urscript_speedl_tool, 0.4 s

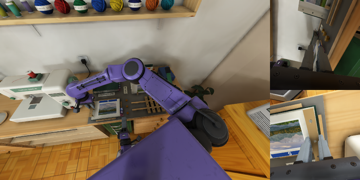R -311 589 286, 0 100 0, -99 0 -13, 20. L -74 619 203, -13 0 99, 9 100 2, 14. Base. Head -31 54. Camera 1425, 0 81 59, 100 0 0

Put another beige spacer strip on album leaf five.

speedl(in_tool([0.001, 0.000, 0.041, 0.00, 0.00, 0.00]), a=5) # right
rq_move(223) # right
speedl(in_tool([0.000, 0.000, 0.000, 0.00, 0.00, 0.00]), a=5) # left
rq_move(218) # left
set_base([0.000, 0.000, 0.000])
set_head([0.00, 0.00])
